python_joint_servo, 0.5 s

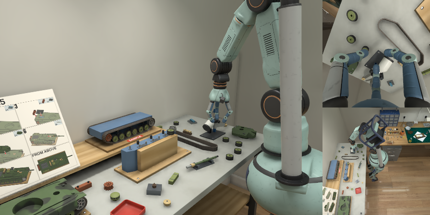R joints 28 4 135 7 35 -33, 270 -146 127, -1 1 -100, 100 0 -1, 43, tips 0 -29 146, 26 15 147, -26 15 146. Torso joints 277. Base. Camera -151 973 530, 53 -80 -28, -83 -55 0
arm.servo_j([0.486, 0.068, 2.355, 0.121, 0.616, -0.583])
arm.gripper.move(0.043)
arm.move_thumb(0.000, -0.029, 0.146)
arm.move_index(0.026, 0.015, 0.147)
arm.move_middle(-0.026, 0.015, 0.146)
torso.move(0.277)
base.move(0.000, 0.000, 0.000)

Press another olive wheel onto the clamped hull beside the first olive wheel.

arm.servo_j([0.645, 0.221, 2.392, 0.194, 0.434, -0.649])
arm.move_index(0.025, 0.014, 0.146)
arm.move_middle(-0.025, 0.015, 0.146)
